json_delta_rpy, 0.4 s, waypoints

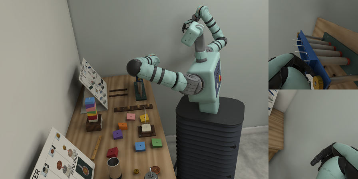R 259 -485 1251, 12 6 -99, 97 -24 10, 23, tips 12 15 104, 13 64 105, 5 36 62. L 461 26 1051, 41 29 -87, -57 82 1, 21, tips 13 -16 104, 13 -62 105, 5 -37 62. Base. Camera -175 1335 1748, 41 -78 -47, -90 -42 -9

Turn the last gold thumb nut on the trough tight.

{"right": {"position": {"x": 0.1, "y": 0.2, "z": 0.1}, "rotation": {"roll": -0.1, "pitch": 0.0, "yaw": 0.0}, "thumb": {"thumb_x": 0.1, "thumb_y": -0.2, "thumb_z": 0.0}, "index": {"index_x": 0.0, "index_y": 0.1, "index_z": 0.0}, "middle": {"middle_x": 0.0, "middle_y": 0.1, "middle_z": -0.5}}, "left": {"position": {"x": 0.8, "y": -0.7, "z": 1.5}, "rotation": {"roll": 3.1, "pitch": -5.1, "yaw": 8.0}, "thumb": {"thumb_x": -0.1, "thumb_y": 0.2, "thumb_z": 0.0}, "index": {"index_x": -0.1, "index_y": 0.3, "index_z": 0.0}, "middle": {"middle_x": 0.1, "middle_y": -0.2, "middle_z": -0.2}}}
